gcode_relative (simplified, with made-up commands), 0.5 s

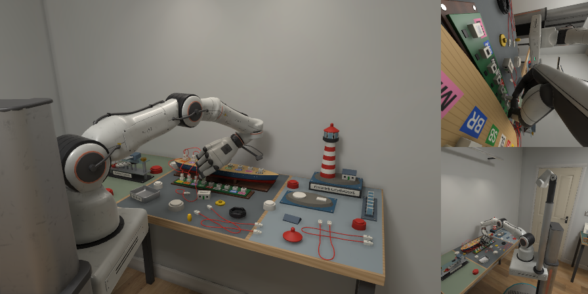R 610 -192 46, 23 69 -69, -94 34 3, 0, tips 24 54 156, 26 77 158, 9 62 101, -14 57 90, -30 56 81. Base. Camera -574 -410 534, 95 11 -29, 11 -99 -2

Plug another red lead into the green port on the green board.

G91 G1 X0.6 Y0.3 Z-2.4 A0.4 B-0.1 C-0.1 S0.0
M100 (thumb) 0.0 1.0 -0.6
M100 (index) 0.0 -1.0 -0.6
M100 (middle) 0.2 0.3 -6.9
M100 (ring) 0.3 1.1 -7.5
M100 (little) -0.8 2.0 -5.2
